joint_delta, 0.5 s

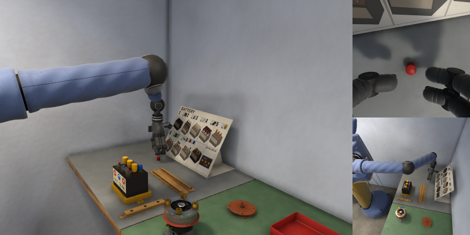R joints 99 19 -113 70 -75 14 -99, 933 -117 45, -1 -1 -100, -49 -87 1, 36, tips 0 -30 158, 15 28 160, -15 28 160. Torso joints 681. Base. Camera -54 -1042 558, 76 61 -23, 63 -78 1

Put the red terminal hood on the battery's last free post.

R504491458505541516517489t500504500i500493500m500494500 B500500500
